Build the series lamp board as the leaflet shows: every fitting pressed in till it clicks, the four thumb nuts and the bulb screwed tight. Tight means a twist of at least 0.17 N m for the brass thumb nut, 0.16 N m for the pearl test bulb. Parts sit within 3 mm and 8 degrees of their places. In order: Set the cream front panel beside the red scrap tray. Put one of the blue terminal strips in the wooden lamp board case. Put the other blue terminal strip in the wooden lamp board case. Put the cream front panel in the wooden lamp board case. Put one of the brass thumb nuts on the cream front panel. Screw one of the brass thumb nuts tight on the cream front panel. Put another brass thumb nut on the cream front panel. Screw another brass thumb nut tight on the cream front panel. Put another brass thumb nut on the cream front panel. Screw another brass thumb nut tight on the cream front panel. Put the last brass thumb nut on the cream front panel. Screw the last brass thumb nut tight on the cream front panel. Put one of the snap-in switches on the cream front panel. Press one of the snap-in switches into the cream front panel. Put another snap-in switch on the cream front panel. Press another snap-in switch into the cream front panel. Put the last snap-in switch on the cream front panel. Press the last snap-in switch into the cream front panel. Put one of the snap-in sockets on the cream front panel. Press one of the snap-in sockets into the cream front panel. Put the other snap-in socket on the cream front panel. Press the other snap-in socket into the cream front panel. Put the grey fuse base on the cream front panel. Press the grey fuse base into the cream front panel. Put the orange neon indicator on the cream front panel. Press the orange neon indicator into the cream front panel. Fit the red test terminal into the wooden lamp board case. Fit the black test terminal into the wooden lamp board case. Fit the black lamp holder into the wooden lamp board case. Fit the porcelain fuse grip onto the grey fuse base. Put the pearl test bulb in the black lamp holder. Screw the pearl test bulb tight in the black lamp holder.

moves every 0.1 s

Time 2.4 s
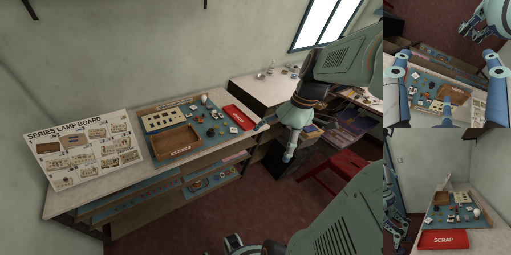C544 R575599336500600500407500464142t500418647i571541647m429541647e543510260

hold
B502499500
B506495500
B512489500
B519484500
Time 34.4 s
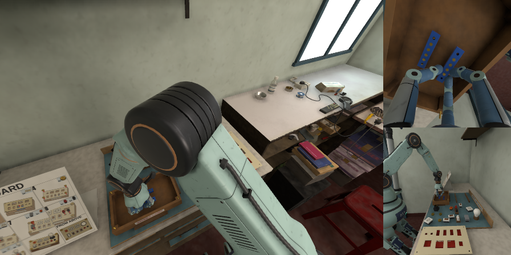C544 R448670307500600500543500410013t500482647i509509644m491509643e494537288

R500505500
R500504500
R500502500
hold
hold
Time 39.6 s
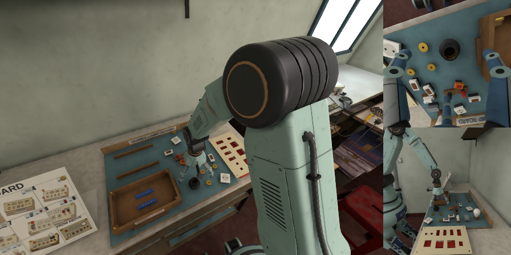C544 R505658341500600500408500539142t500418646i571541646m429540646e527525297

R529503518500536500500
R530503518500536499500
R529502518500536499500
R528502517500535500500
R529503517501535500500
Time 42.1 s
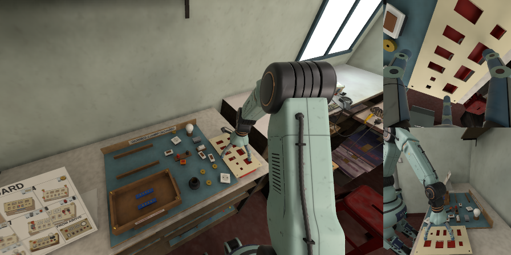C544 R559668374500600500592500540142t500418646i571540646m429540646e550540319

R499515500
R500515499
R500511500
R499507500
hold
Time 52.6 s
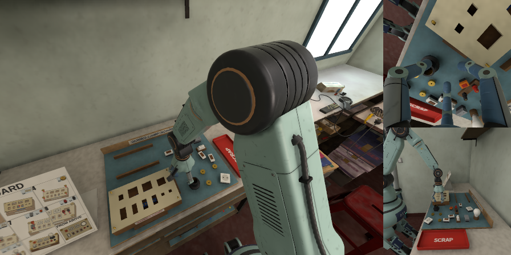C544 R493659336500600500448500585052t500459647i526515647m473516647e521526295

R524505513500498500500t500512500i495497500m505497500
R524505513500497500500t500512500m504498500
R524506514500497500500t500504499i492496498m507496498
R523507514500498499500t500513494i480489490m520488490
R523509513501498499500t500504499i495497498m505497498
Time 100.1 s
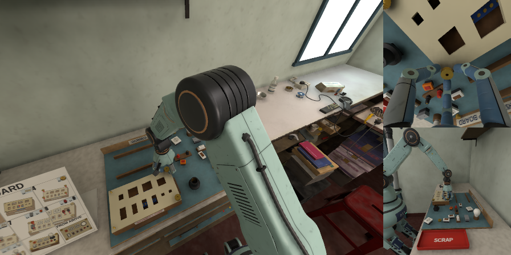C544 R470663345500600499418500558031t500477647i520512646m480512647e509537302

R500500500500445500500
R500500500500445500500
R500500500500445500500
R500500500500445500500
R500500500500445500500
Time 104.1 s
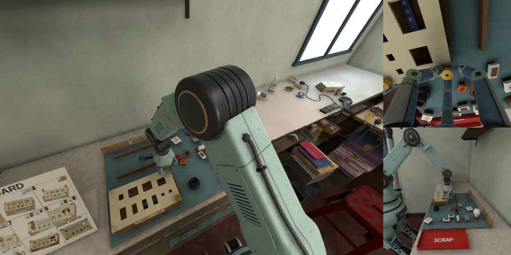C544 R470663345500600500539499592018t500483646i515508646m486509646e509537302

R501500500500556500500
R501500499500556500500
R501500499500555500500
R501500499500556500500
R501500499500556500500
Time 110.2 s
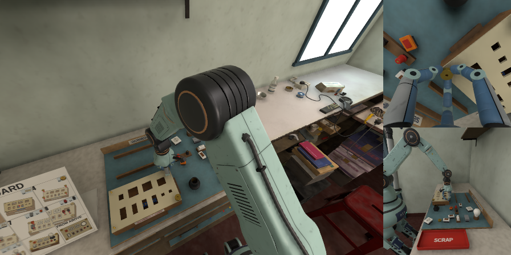C544 R470663345501600500421501438019t500482645i515507646m485510646e509537302

R500499500500555500500t500510496m513489492
R500499501500556500500
R501499501500556500500
R501499500500556500500
R501499500500555500500i484494491
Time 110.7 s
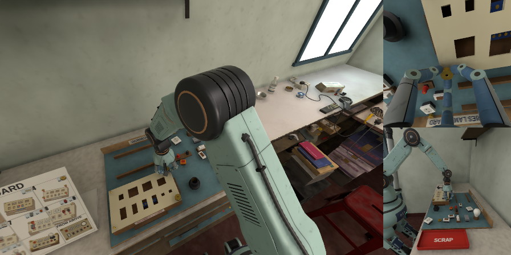C544 R470663345501600500407501538019t500482646i515507646m485510646e509537302

R501499500501556500500
R501499500501556500500
R501499500500556500500
R501499500500556501500m512488492
R501499500500556500500
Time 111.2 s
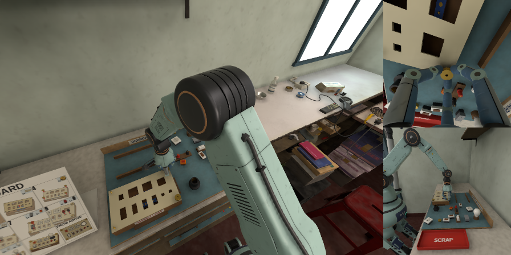C544 R470663345501600500487500599018t500482646i514507646m485510646e509537302

R501499500500556500500
R501499500501555500500
R501499499501556500500
R501499499500556500500i484495492
R501499499500556500500
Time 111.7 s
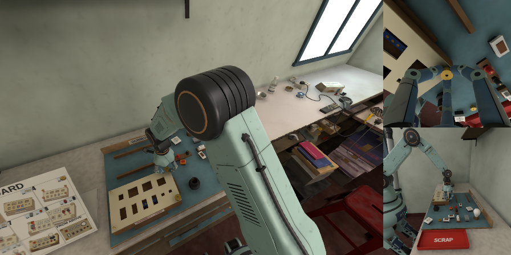C544 R470663345501600500580500560019t500482646i514508646m485509646e509537302

R501499499500556500500
R501499499500555500500
R500499499500555500500
R500499499500550500500
R500499499500541500500
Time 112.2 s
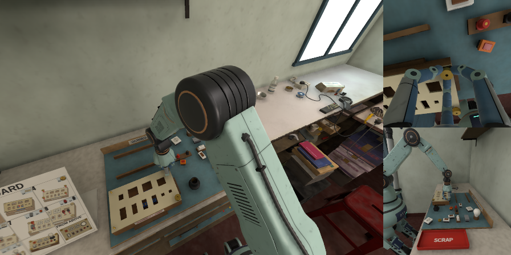C544 R470663345500600500593500463019t500482646i514508646m484509646e509537302

R500499499500525500500
hold
hold
hold
Rt500505497i492497496m507495496
R500499499500499499500t500499500i499500500m501500500
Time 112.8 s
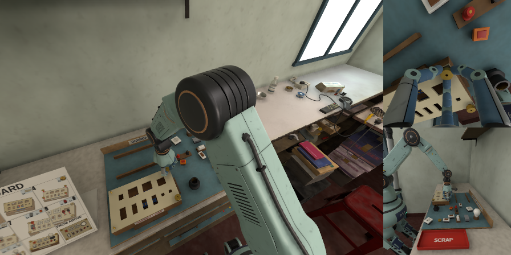C544 R470663345500600500583500444019t500481646i514508646m484509646e509537302

R500499499500497500500t500498500i502501500m498501500
R499499500500494500500t500497500i503502500m497502500
R500500500500483500500
R500500500500469500500t500499500
R500500500500456500500i502501500
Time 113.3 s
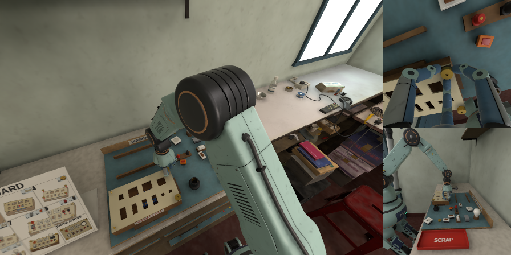C544 R470663345501600500595499468026t500478646i517510646m481511646e509537302

R500500500500448500500i502502500m499501500
R500500500500446500500t500499500i502501500
R500500500500444500500
R500500500499444500500t500499501
R500500500499445500500
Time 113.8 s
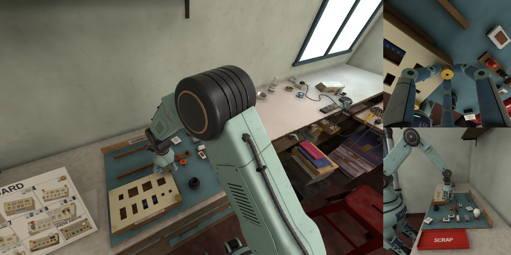C544 R470663345501600500577500564029t500477646i519511646m480512646e509537302

R500500500500444500500i501501500
R500500500500445500500
R500500500500444500500
R501500500500444500500
R501500500499445500500
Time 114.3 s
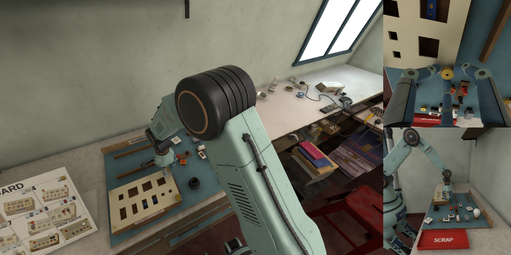C544 R470663345501600500481500598030t500477647i520512646m480512646e509537302

R500500500499445500500
R499500500500445500500
R500500500500445500500
R500500500500444500500
R500500500500445500500
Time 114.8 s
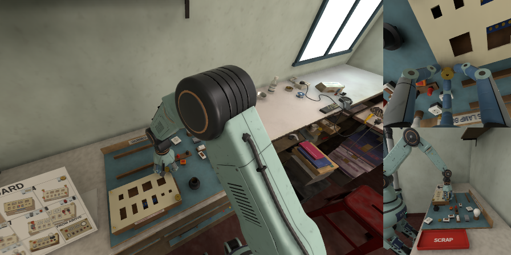C544 R470663345500600500405500532030t500477647i520512646m480512646e509537302

R500500500500445500500
R500500500500444500500
R500500500500445500500
R500500500500445500500
R500500500500445500500
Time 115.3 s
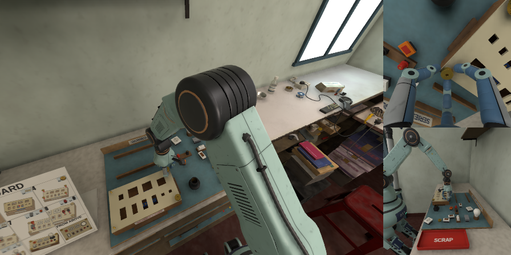C544 R470663345500600500425500434030t500477647i520512646m480512646e509537302

R500500500500444500500
R500500500500444500500
R500500500500446500500
R500500500500451500500
R500500500500458500500
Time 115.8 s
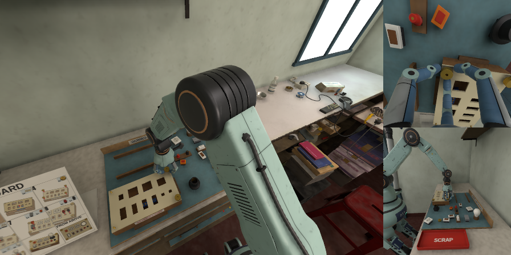C544 R470663345500600500517499401030t500477647i520512646m480512646e509537302

R500500500500475500500
hold
hold
hold
Rt500506500i497498501m503498501
R500500500500501500500
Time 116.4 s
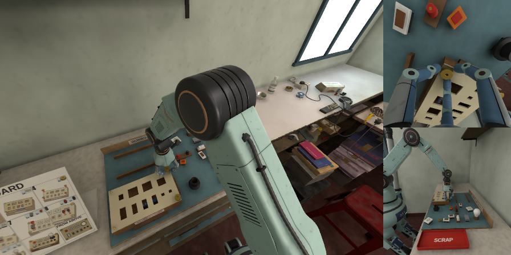C544 R470663345500600500538499408029t500478647i520512647m481511646e509537302

R500500500500502500500t500506500i496497500m504498500
R500500500500506500500t500501500i495497500m505497500
R500501500500517500500t500504498i496498498m504498498
R500501499500529500500t500509496i491495495m510494495
R501501500500540500500t500515493i484491491m516490491
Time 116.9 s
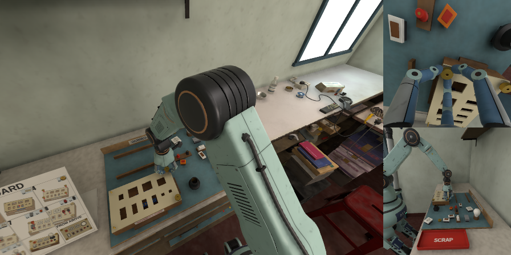C544 R470663345500600500514500401020t500482647i516509646m485510647e509537302

R501500500500548500500m515490491
R501500499500552500500t500515492i483490490m517488489
R501500499500552500500t500517492i482489489m519487488
R501500499500551500500t500517491i481489488m520488487
R500499499500551500500
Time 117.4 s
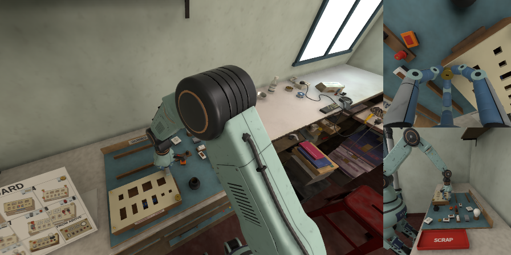C544 R470664345500600500427500431018t500484646i514509646m485509646e509537302

R500499499500552500500i481488488
R500500499500552500500
R500499499500552500500
R500499499500552500500
R500499500500552501500
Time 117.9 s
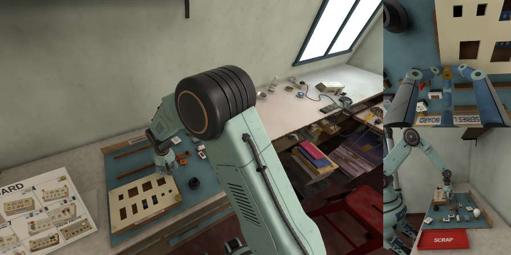C544 R470664345501600501403500523018t500484646i515509646m485509646e509537302

R500499500500552501500
R500499500499551501500
R500499500499551500500t500515492i482490489m517488489
R500499500500552500500t500513494i484491491m515489491
R500499499500552500500t500512494i485493492m511490493
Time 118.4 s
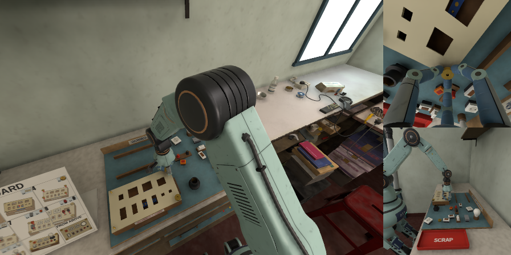C544 R470664345500600500465500594018t500483646i516508646m486510646e509537302

R500499500500552500500
R499500500500551500500t500513494i483493491m512489492
R499499500500547500500t500512494i484494492m510489493
R500499500500541500500i483496492
R501500500500536500500i483499493m509486493
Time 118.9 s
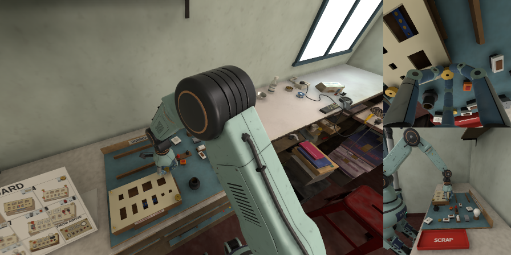C544 R470663345500600500552500586018t500484646i517504646m488512646e509537302

R501499500500531500500t500513493i481499491m511484491
R501499500500530500500t500515493i478498490m512481490
R501499500501530500500t500516492i476498488m514480488
R501499500500530500500i475500488m514479488
R501499500500530500500m513478488
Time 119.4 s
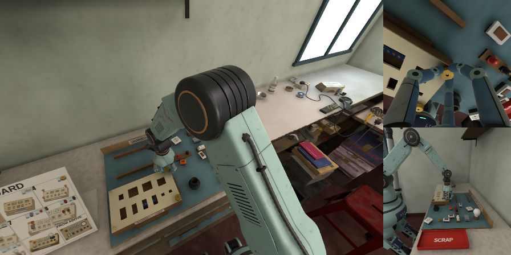C544 R470664345500600500590500544017t500484646i517502645m488513645e509537302

R501499500500530500500t501516492i475502489m512477488
R502499499500528500500t501516492i475503489m512476488
R502499499500518500500t501516492i474505489m511474488
R502499499500507500500
Rt501516491i473507488m510473487
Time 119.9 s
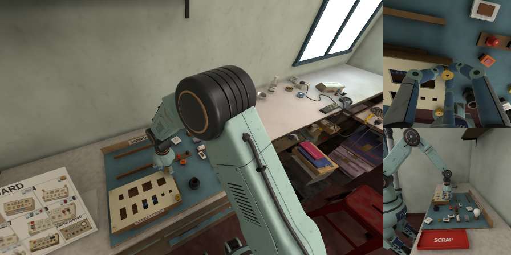C544 R470663345500600500600500508018t500484646i517501645m488513646e509537302

hold
Rt501513494i479503491m511481490
Rt500504498i494500498m504494498
Rt500499500i501501500m499500500
Rt500497500i502502500m497501500
Rt500496500i503504500m495502500
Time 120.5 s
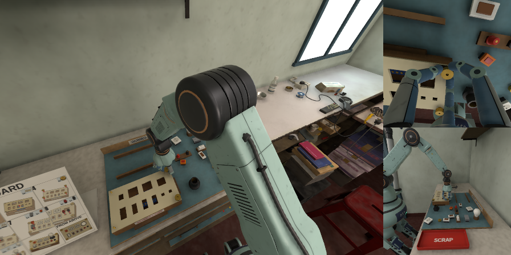C544 R470663345500600500600500507022t500481647i520501645m488514646e509537302

hold
R500500500
Rt500499500i500503501m498499501
Rt500499500i500505501m497498501
Rt500499500i499506501m497497501
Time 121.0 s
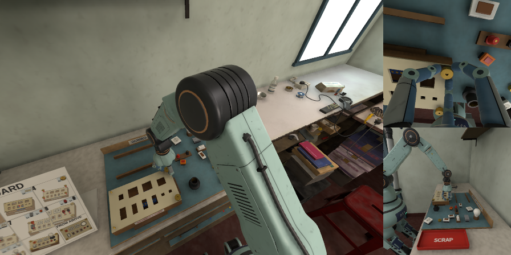C544 R470663345500600500600500507029t500478646i521507646m482514646e509537302

Rt500499500m497498500
Ri500503500m498498500
R500499500i500502500
R500497500
R500494500
R500491500
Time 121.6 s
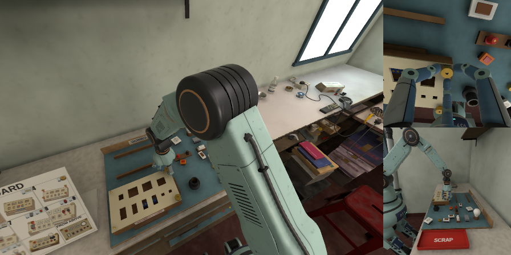C544 R470662345500600500600500507030t500477646i520511646m480512646e509536302

R500489500
R500492500
hold
hold
hold
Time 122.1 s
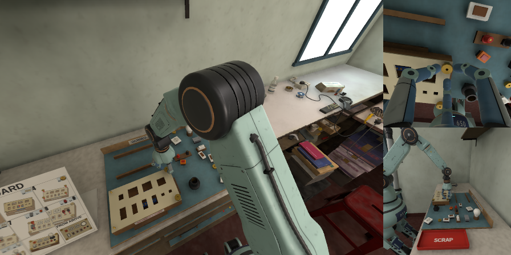C544 R470659345500600500600500507030t500477646i520511646m480512646e510534300

R504495492500492500500
R508491482500481500500
R514491471500470500500
R518494463500462499500
R519497459500458499500
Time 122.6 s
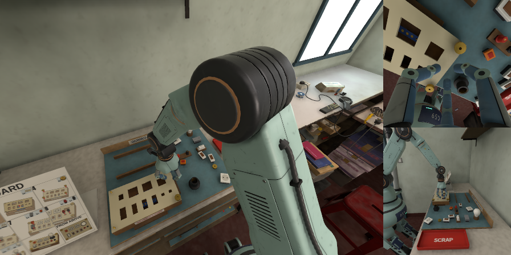C544 R477655331500600501584499554030t500477646i520511646m480512646e515527293

R519499458499457500500
R519502462499460500500
R516504468499466499500
R512506476499475499500
R507507484499484500500
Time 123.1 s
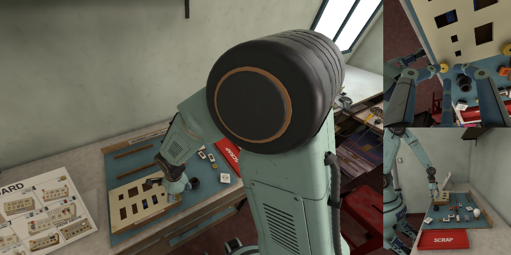C544 R485657313500600500536500593030t500477646i520511646m480512646e520521285

R504505492500491500500
R501502498
hold
hold
R499506500499501500500
